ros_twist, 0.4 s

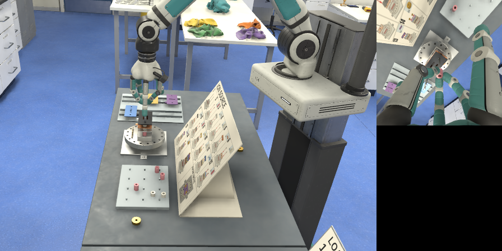R 573 -105 204, 0 0 -100, 81 -59 0, 9, tips 0 -11 146, 99 -32 141, 8 11 146, -8 11 146, -89 -29 145. Base. Camera 911 1027 793, -35 -79 -50, -93 37 8

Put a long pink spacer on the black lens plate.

twist: {linear: {x: 0.002, y: 0.001, z: -0.025}, angular: {x: 0.00, y: 0.00, z: 0.00}}
gripper: {position: 0.000}
thumb: {thumb_x: 0.000, thumb_y: 0.000, thumb_z: 0.000}
index: {index_x: -0.010, index_y: 0.003, index_z: 0.004}
middle: {middle_x: 0.000, middle_y: 0.000, middle_z: 0.000}
ring: {ring_x: 0.000, ring_y: 0.000, ring_z: 0.000}
little: {little_x: 0.000, little_y: 0.000, little_z: 0.000}
cmd_vel: {linear: {x: 0.000, y: 0.000}, angular: {z: 0.000}}
